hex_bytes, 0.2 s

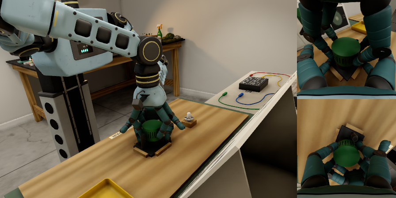R -16 288 487, 0 100 0, -94 0 33, 36, tips 20 -25 130, 19 27 131, -19 27 131, -19 -26 131. L -18 302 487, -5 30 -95, -100 0 5, 112, tips 19 83 123, 19 -82 123, -19 -38 130, -19 38 132. Base. Camera 346, -4 37 93, 100 10 0

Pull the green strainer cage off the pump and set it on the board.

8047F67C3800800800CF37F87BE83B80085186480084D8718007AD863800800800800800800000800800800800800800800800800800800800800800800
